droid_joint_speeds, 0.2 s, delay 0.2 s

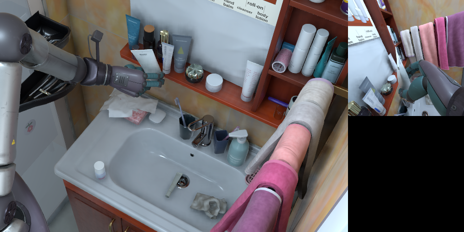R joints -42 41 -3 104 84 -61 24, 606 197 552, 84 14 -53, 27 -94 19, 35, tips 15 21 124, 24 72 126, 6 70 125, -10 43 56, -22 42 51. Torso joints 938. Camera 113 -543 1542, 37 47 -80, 82 -57 4

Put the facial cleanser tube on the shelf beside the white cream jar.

[0.40, 0.17, 0.04, -0.74, 0.43, 0.27, -0.79, 0.79, 0.000, 0.000, 0.000, 0.000, 0.000, 0.000, 0.000, 0.000, 0.000, 0.000, 0.000, 0.000, 0.000, 0.000, 0.000, 0.000]
